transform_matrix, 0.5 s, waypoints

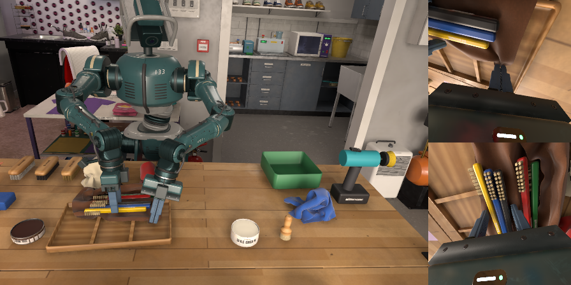R 610 -14 36, 10 4 -99, -99 -11 -11, 49. L 661 109 26, 29 -23 -93, 0 97 -24, 1. Base. Camera 1351 229 604, -90 5 -43, 3 100 6
right matrix: 0.114 -0.988 0.102 0.610 -0.993 -0.110 0.043 -0.014 -0.032 -0.106 -0.994 0.036; gripper: 0.049
left matrix: -0.958 0.004 0.287 0.661 -0.065 0.971 -0.230 0.109 -0.280 -0.239 -0.930 0.026; gripper: 0.001
base: 0.000 0.000 0.000

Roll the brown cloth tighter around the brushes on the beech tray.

right matrix: 0.114 -0.988 0.102 0.608 -0.993 -0.110 0.043 -0.014 -0.032 -0.106 -0.994 0.055
left matrix: -0.958 0.004 0.287 0.661 -0.065 0.971 -0.231 0.109 -0.280 -0.240 -0.930 0.026; gripper: 0.000
